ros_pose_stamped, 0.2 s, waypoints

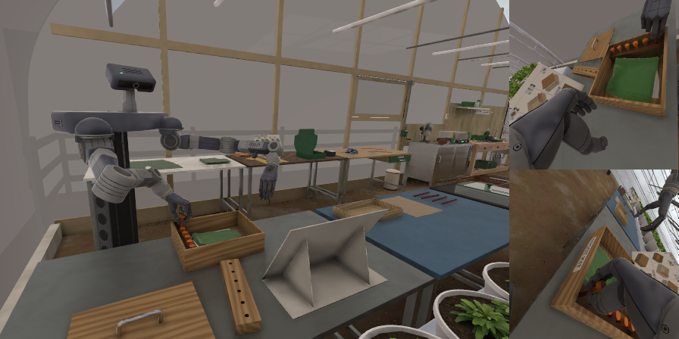R 313 -14 98, 15 -14 -98, 66 75 0, 1, tips 16 38 123, 23 54 125, 6 54 124, -10 43 56, -22 42 51. L 614 230 199, -1 0 -100, -9 100 0, 58, tips 15 -10 124, 21 -83 125, 4 -84 125, -13 -84 122, -28 -85 109. Base. Camera 1006 -855 589, -37 90 -23, 92 39 3
right_pose: {position: {x: 0.3133, y: -0.0137, z: 0.0980}, orientation: {x: 0.350, y: 0.931, z: -0.037, w: 0.097}}
right_gripper: {position: 0.0011}
right_thumb: {thumb_x: 0.0157, thumb_y: 0.0379, thumb_z: 0.1228}
right_index: {index_x: 0.0233, index_y: 0.0540, index_z: 0.1246}
right_middle: {middle_x: 0.0063, middle_y: 0.0540, middle_z: 0.1238}
right_ring: {ring_x: -0.0104, ring_y: 0.0431, ring_z: 0.0560}
right_little: {little_x: -0.0220, little_y: 0.0416, little_z: 0.0513}
left_pose: {position: {x: 0.6140, y: 0.2301, z: 0.1990}, orientation: {x: 0.046, y: -0.999, z: 0.000, w: 0.004}}
left_gripper: {position: 0.0582}
left_thumb: {thumb_x: 0.0154, thumb_y: -0.0100, thumb_z: 0.1239}
left_index: {index_x: 0.0209, index_y: -0.0828, index_z: 0.1251}
left_middle: {middle_x: 0.0041, middle_y: -0.0836, middle_z: 0.1250}
left_ring: {ring_x: -0.0127, ring_y: -0.0836, ring_z: 0.1217}
left_little: {little_x: -0.0277, little_y: -0.0854, little_z: 0.1092}
base: {forward: 0.0000, left: 0.0000, turn_left: 0.000}

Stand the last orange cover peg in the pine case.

right_pose: {position: {x: 0.3126, y: -0.0141, z: 0.0943}, orientation: {x: 0.351, y: 0.931, z: -0.037, w: 0.097}}
right_gripper: {position: 0.0000}
right_thumb: {thumb_x: 0.0166, thumb_y: 0.0457, thumb_z: 0.1202}
right_index: {index_x: 0.0222, index_y: 0.0494, index_z: 0.1231}
right_middle: {middle_x: 0.0061, middle_y: 0.0504, middle_z: 0.1222}
right_ring: {ring_x: -0.0107, ring_y: 0.0427, ring_z: 0.0555}
right_little: {little_x: -0.0212, little_y: 0.0408, little_z: 0.0521}
left_pose: {position: {x: 0.6140, y: 0.2303, z: 0.1989}, orientation: {x: 0.046, y: -0.999, z: 0.000, w: 0.004}}
left_gripper: {position: 0.0589}
left_thumb: {thumb_x: 0.0154, thumb_y: -0.0098, thumb_z: 0.1239}
left_index: {index_x: 0.0209, index_y: -0.0829, index_z: 0.1251}
left_middle: {middle_x: 0.0042, middle_y: -0.0837, middle_z: 0.1250}
left_ring: {ring_x: -0.0129, ring_y: -0.0831, ring_z: 0.1222}
left_little: {little_x: -0.0281, little_y: -0.0851, little_z: 0.1091}
